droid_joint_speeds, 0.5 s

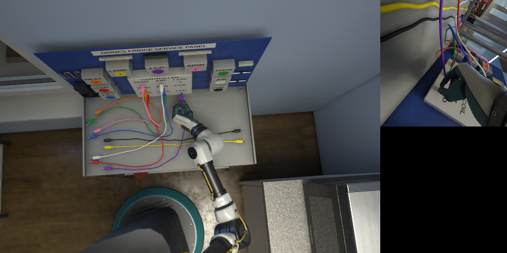R joints -3 33 100 69 -28 -123, 536 -356 85, 92 -27 -29, 25 96 -12, 0, tips 14 40 123, 17 54 124, 6 44 67, -10 40 60, -21 40 55. Torso joints 440. Base. Camera 236 -290 1270, 17 -6 -98, -32 -95 0

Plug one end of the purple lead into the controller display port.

[0.07, -0.01, -0.07, 0.04, -0.03, -0.05, 1.00, -0.002, -0.015, 0.006, -0.004, 0.013, 0.006, 0.000, 0.000, -0.001, 0.000, 0.001, -0.002, -0.002, 0.001, -0.004, 0.000, 0.000, 0.001, 0.000]
